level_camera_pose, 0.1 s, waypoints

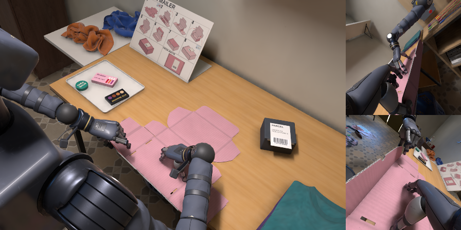R 38 957 629, -1 100 3, -68 -3 73, 96, tips 15 -13 123, 21 106 124, 4 108 125, -13 107 122, -28 104 102. L -158 913 687, 43 90 6, -87 40 29, 42, tips 15 -8 118, 15 -85 119, 6 -44 75, -10 -40 66, -21 -39 59. Base. Camera 1752, 3 73 68, 100 -4 0
R509739407499600503432497573096t500500500i500500500m500500500r500500500l500500500 L460728422543590506413540529042t500500500i500500500m500500500r500500500l500500500 B500500500

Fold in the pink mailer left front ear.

R510742407498600502432497574090t502511503i500499500m499488502 L470725424543590497420539546041t500499500r500500501l500500499
